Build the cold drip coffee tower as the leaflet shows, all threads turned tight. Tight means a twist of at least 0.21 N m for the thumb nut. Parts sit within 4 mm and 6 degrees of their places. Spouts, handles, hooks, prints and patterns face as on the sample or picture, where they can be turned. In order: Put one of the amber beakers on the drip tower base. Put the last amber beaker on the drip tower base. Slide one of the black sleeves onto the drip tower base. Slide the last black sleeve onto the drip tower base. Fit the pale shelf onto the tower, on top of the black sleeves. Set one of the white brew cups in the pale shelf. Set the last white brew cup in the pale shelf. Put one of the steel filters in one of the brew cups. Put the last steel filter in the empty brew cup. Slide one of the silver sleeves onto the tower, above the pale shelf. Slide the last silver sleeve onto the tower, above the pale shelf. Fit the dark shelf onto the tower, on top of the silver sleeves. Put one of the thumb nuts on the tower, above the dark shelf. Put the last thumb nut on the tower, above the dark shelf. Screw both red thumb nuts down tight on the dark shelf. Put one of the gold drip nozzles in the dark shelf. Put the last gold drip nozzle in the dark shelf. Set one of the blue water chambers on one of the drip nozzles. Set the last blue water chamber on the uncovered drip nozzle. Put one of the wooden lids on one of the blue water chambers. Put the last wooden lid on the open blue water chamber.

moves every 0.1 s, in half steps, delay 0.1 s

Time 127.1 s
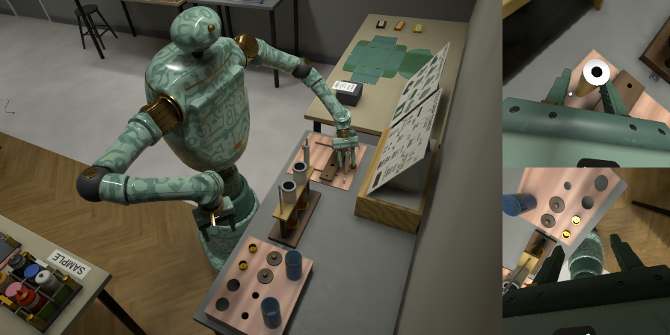C545 R447717402499600500408499461072e376654404 L571787529503570429400500496046e526704606

L500500500500500500460
L500500500500500500460
L498500501500500500468
hold
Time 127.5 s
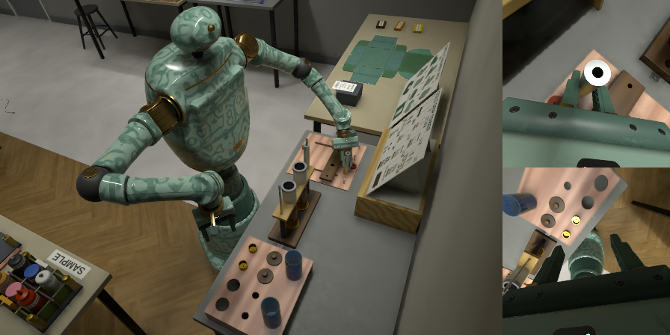C545 R447717402499600500408499461072e376654404 L571787529503570429400500496020e526704606

hold
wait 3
L500482500
L498464496
L493438481500502500500
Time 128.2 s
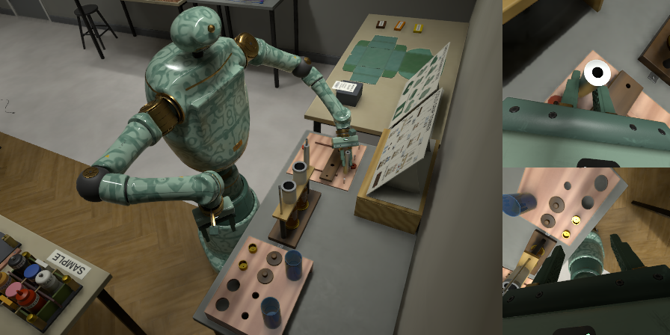C545 R447717402499600500408499461072e376654404 L571785529503570429400501496020e527703607

L483418466
L474412448501504502500
L469418433499506503500e530444489
L467424425498506501500
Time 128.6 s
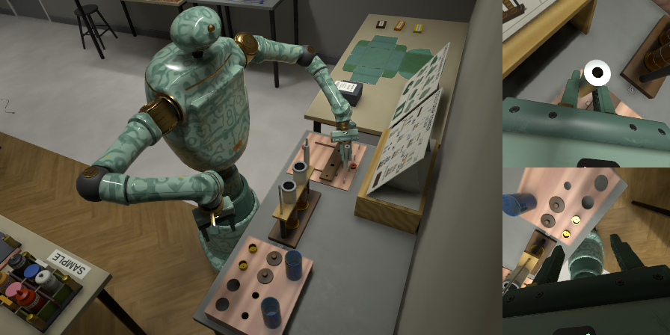C545 R447717402499600500408499461072e376654404 L567768520502571429400500498020e531692611

L463426422500506500500
L461428421500506500500
L463428422500506500500
L461428421498506501500
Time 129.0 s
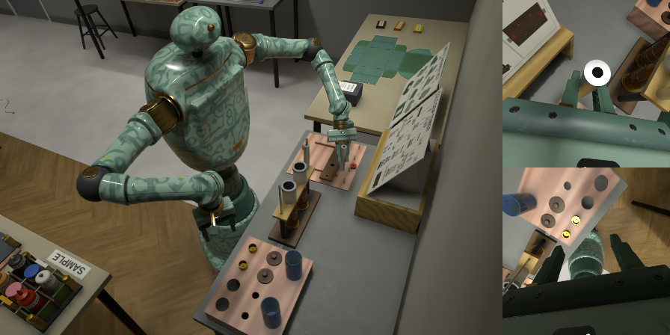C545 R447717402499600500408499461072e376654404 L559752503499571429400500502020e538682604

L459428422498506501500e522462451
L454430427501506502500
L451430428501506502500
L444430434500506500500
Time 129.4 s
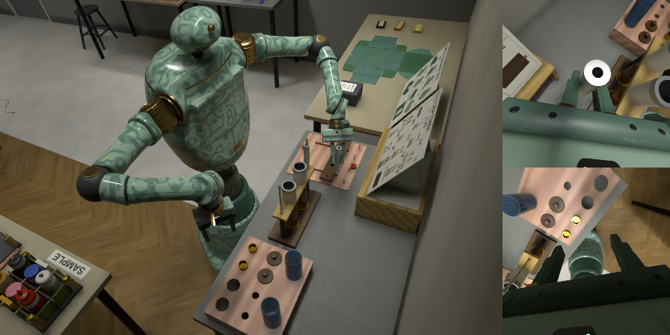C545 R447717402499600500408499461072e376654404 L548735484495571429400500508020e544672591

L439430437500506500500
L435432441498506501500
L429432444498506501500
L425432448500506500500e502462445
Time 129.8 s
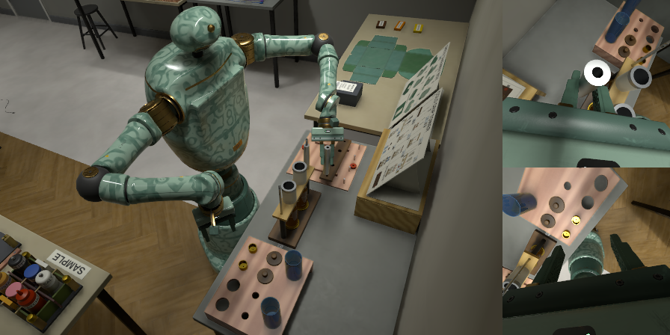C545 R447717402499600500408499461072e376654404 L536722472492570430401500511020e545667583

L424436451500506500500e499458445
L422436452500508500500
L420436453498508501500
L422436452498506501500
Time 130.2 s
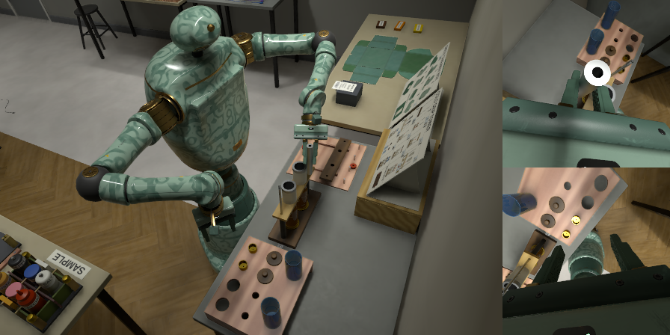C545 R447717402499600500408499461072e376653404 L519708461488571430401500517020e545658570

L422438452500506500500
L421446454
L424462455500504500500
L439492463
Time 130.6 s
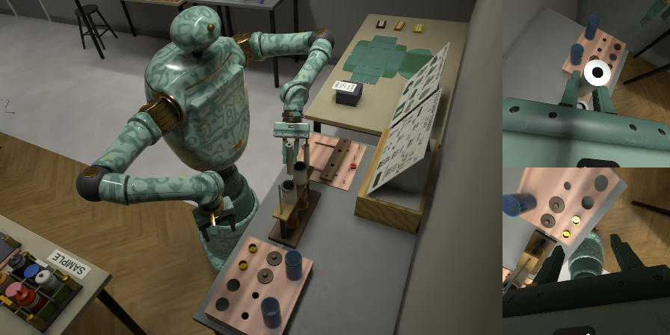C545 R447717402499600500408499461072e376653404 L499695450486571431402500520020e540648552

L455520473498502501500
L476534487498502501500
L492534497
L498520501
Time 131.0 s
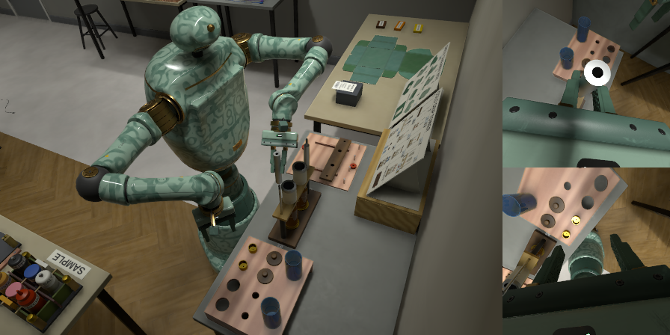C545 R447717402499600500408499461072e376653404 L493701446485570431402500522020e537651546

hold
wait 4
L501498502
hold
hold
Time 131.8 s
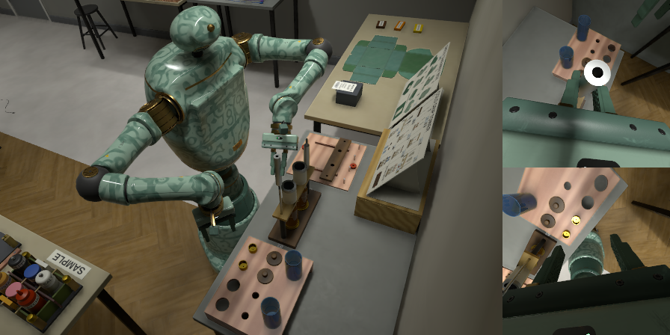C545 R447717402499600500408499461072e376653404 L493702446485570431402500522020e538653546

hold
L499500503
L500502504
L499506503
L498508501e499498498
L498510501
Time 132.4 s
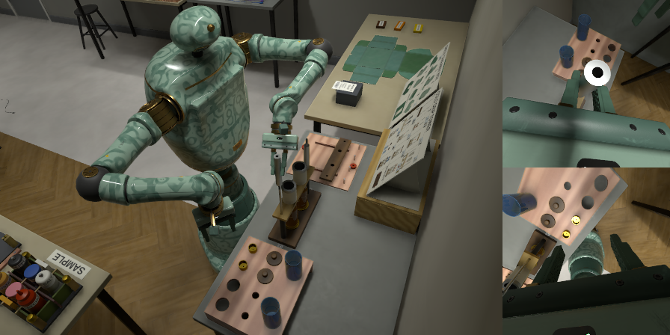C545 R447717402499600500408499461072e376653404 L493703446485570431402500522020e538654546

L500510500
L501510502
L499508503
L499506503
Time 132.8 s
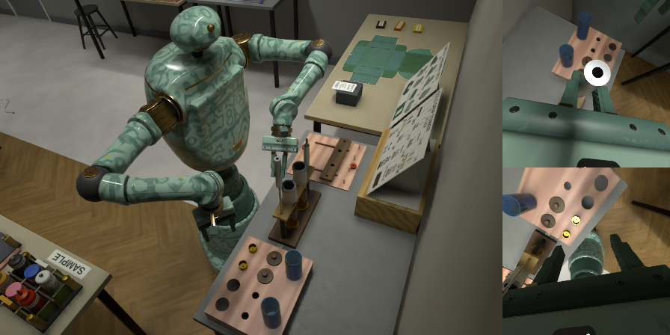C545 R447717402499600500408499461072e376654404 L493706446485570431402500522020e538655546

hold
hold
hold
L498514501
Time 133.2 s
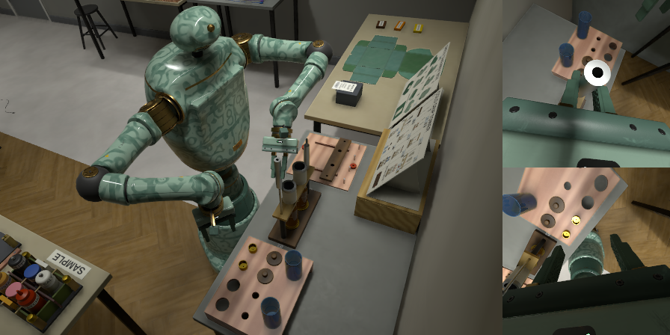C545 R447717402499600500408499461072e376654404 L493707446485570431402500522020e538655546

L498536501
L500560500
L501586502502500499500
L499600498
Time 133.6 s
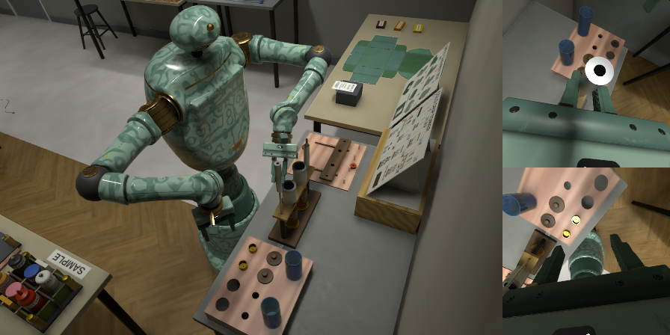C545 R447717402499600500408500461072e376653404 L493716446485570430402501522020e538660545

L498590501
L499588503
L498582501
L498566501
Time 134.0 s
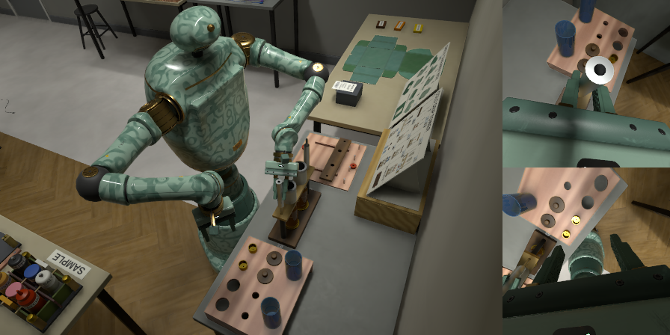C545 R447717402499600500408499461072e376654404 L493736446485571431402500522020e536676545

L499546503e491528500
L499522503
hold
hold
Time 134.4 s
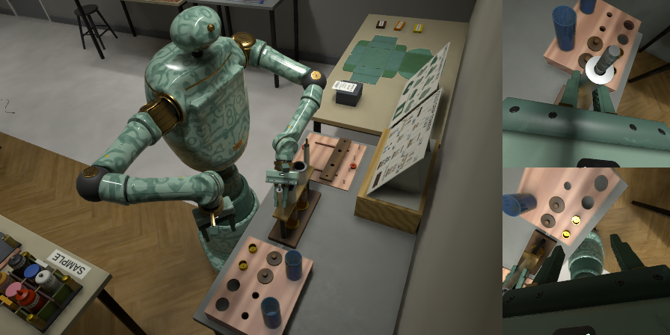C545 R447717402499600500408499461072e376654404 L493745446485570431402500521020e533684545

hold
L500500500499500498518
hold
L498498501500500500500
hold
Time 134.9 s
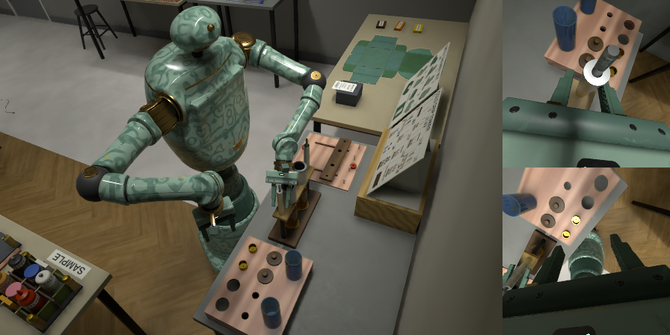C545 R447717402499600500408499461072e376654404 L494745446486570430402501521038e533684545

L502494508
L503484519501500502500
L508464534
L513444552
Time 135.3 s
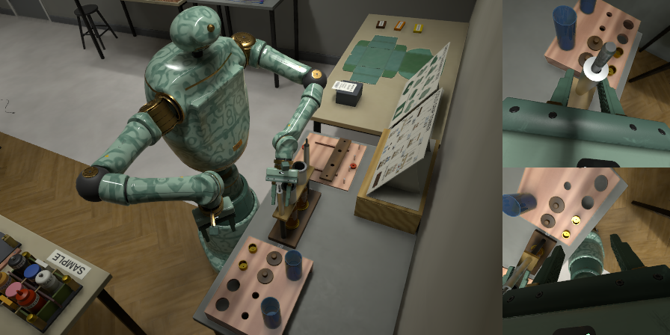C545 R447717402499600500408499461072e376654404 L494742448485571431402500521038e536681548

L512428555504502500538
L506416539506504499500
L510422524508504498500
L520440517508502498500
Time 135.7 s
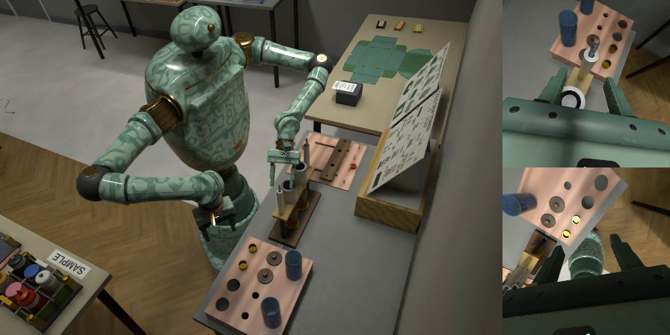C545 R447717402499600500408499461072e376654404 L496728458484572432403500523073e541671555

L542470521508502498500
L565500532510504497500
L582524539514506497500
L586538542516506496500
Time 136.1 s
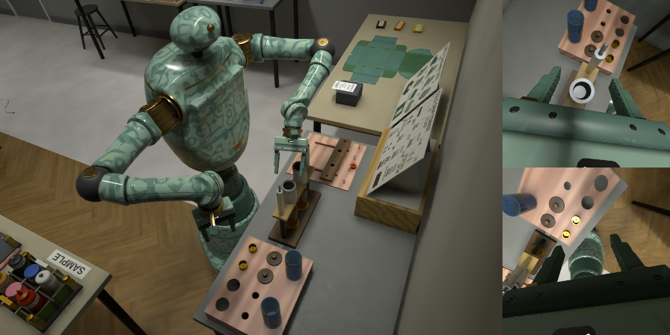C545 R447717402499600500408500461072e376654404 L505721463484577438403500525076e543659560

L589544543515506495500
L587548544517506494500
L587548544518506496500
L587548544517506494500
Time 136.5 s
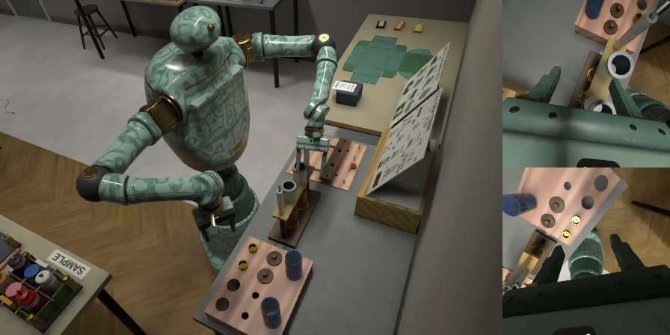C545 R447717402499600500408500461072e376654404 L527732473484585450405500530076e545661569

L585550545517506494500
L584550547515506495500
L579550554515506495500e500520509
L572552563516506492500
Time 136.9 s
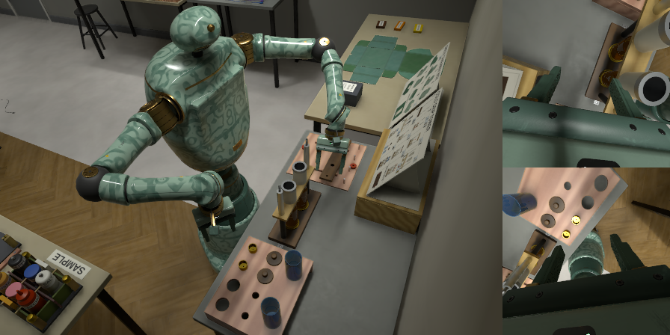C545 R447717402499600500408500461072e376654404 L543742482485590460406499534076e545666571

L562554570516506492500
L547554577516504492500
L535554583516504492500
L525554590514506493500
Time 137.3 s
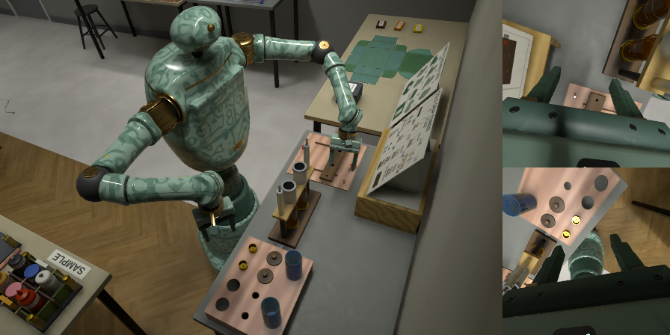C545 R447717402499600500408499461072e376654404 L558755499488596473408500538076e544672577

L516554595514506493500e499508538
L508552597516506492500
L504550597516506492500
L504552597517506494500
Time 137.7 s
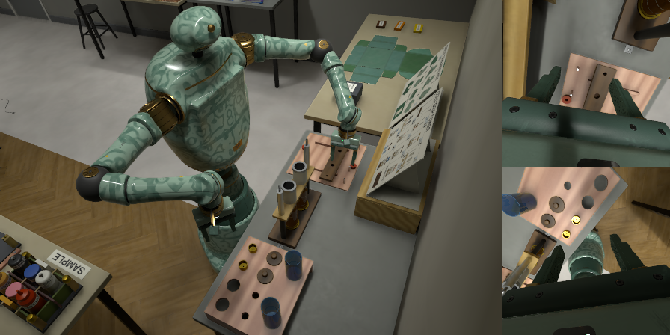C545 R447717402499600500408499461072e376654404 L561766518492598483409500542076e544673584

L504554597515504495500
L505554594513504494500
L503556590511504495500
L504558583511504495500e491518522
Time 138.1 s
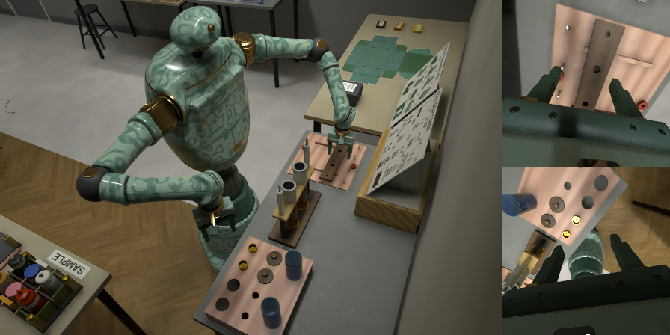C545 R447717402499600500408500461072e376654404 L562780541497600495411500546076e542678595

L501554564e494520510
L501544533503502496500
L501528511
L499510503502500499500
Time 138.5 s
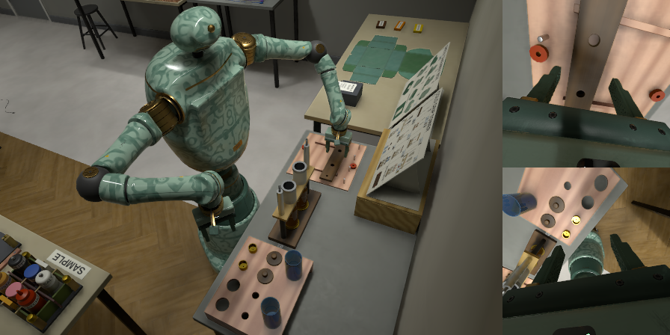C545 R447717402499600500408499461072e376654404 L563790552499600499412500547076e541681596

hold
hold
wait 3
L499500498
hold
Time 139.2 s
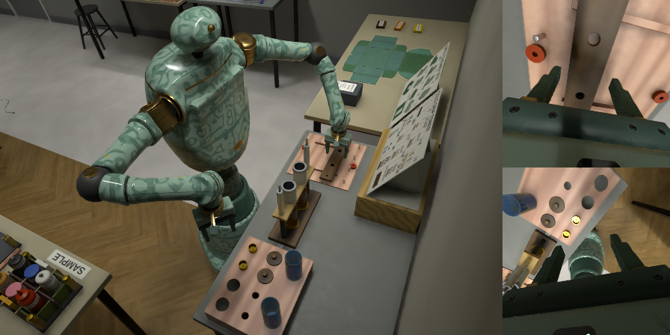C545 R447717402499600500408499461072e376654404 L563791553500600500412500547076e540682595

hold
hold
L500514500
L500528500499498498500
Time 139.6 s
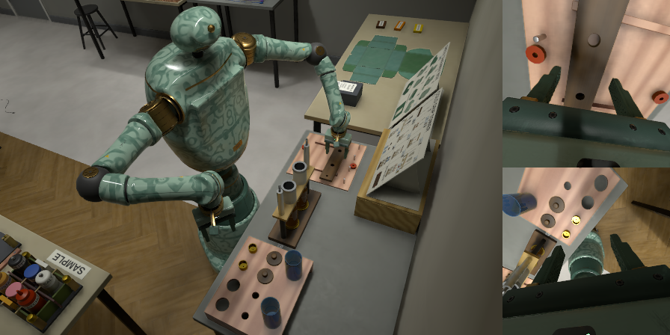C545 R447717402499600500408499461072e376654404 L563792552500600500412500547076e540682595

L501528502
L499522503
L498512501
hold
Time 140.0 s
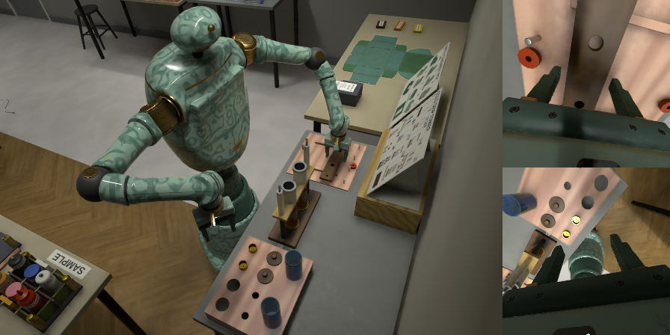C545 R447717402499600500408499461072e376654404 L562798553500600500411500547076e539687593

hold
L500500500500500500460
L500500500500500500460
L500498500500500500460
L500498500500500500490
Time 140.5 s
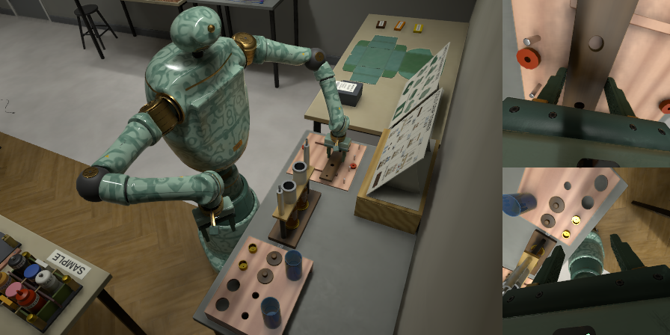C545 R447717402499600500408499461072e376654404 L563798552500600500411500547057e539687593

L500498500500500500490
L498498501500500500490
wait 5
L499482498
L499464494
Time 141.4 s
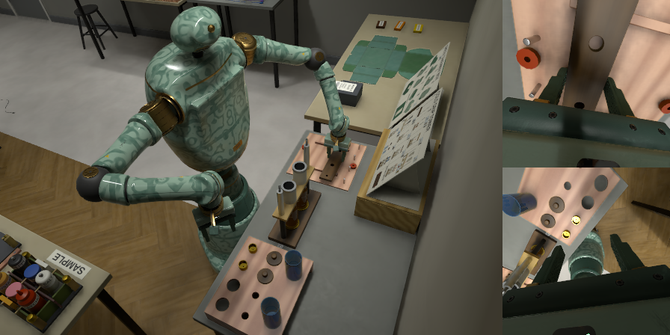C545 R447717402499600500408499461072e376654404 L562797553500600500411500547057e540686593

L501440479
L503422456
L504420437501500502500e515456477
L504426424e515462459
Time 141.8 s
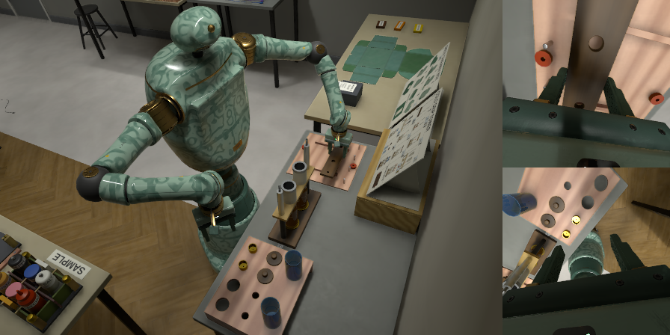C545 R447717402499600500408499461072e376654404 L563786548501600500411501547057e541680595

L505430417e513468451
L508432413
L507434411
L505436412
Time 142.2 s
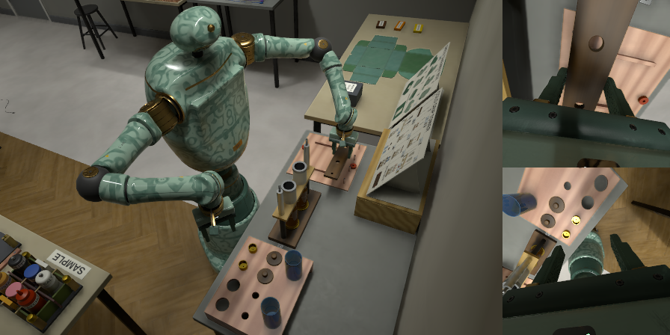C545 R447717402499600500408499461072e376654404 L564768527500600500412500547057e545671581

L502436414
L493434414
L480430420
L470430426e495458449
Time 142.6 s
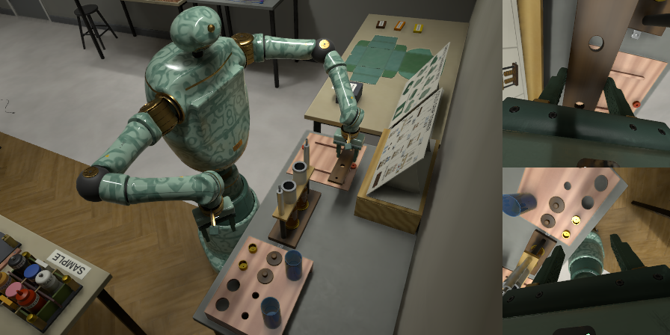C545 R447717402499600500408499461072e376654404 L564754508500600500412499547057e545665569

L455432433e493454454
L442432442e492454462
L431434452
L424438460
